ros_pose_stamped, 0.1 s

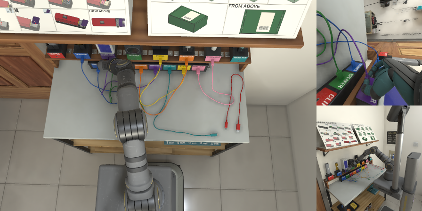R 625 191 130, 65 1 -76, -4 100 -2, 3, tips 16 28 91, 16 48 92, 6 38 52. Base. Camera 117 -52 1145, 29 1 -96, 2 -100 0
pose: {position: {x: 0.6255, y: 0.1912, z: 0.1300}, orientation: {x: -0.023, y: 0.939, z: -0.004, w: 0.344}}
gripper: {position: 0.0026}
thumb: {thumb_x: 0.0158, thumb_y: 0.0279, thumb_z: 0.0907}
index: {index_x: 0.0158, index_y: 0.0480, index_z: 0.0918}
middle: {middle_x: 0.0056, middle_y: 0.0383, middle_z: 0.0525}
base: {forward: 0.0000, left: 0.0000, turn_left: 0.000}

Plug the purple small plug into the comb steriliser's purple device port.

pose: {position: {x: 0.6285, y: 0.1909, z: 0.1306}, orientation: {x: -0.023, y: 0.938, z: -0.004, w: 0.345}}
gripper: {position: 0.0000}
thumb: {thumb_x: 0.0168, thumb_y: 0.0430, thumb_z: 0.0825}
index: {index_x: 0.0185, index_y: 0.0335, index_z: 0.0822}
middle: {middle_x: 0.0056, middle_y: 0.0378, middle_z: 0.0528}
base: {forward: -0.0001, left: 0.0000, turn_left: 0.000}
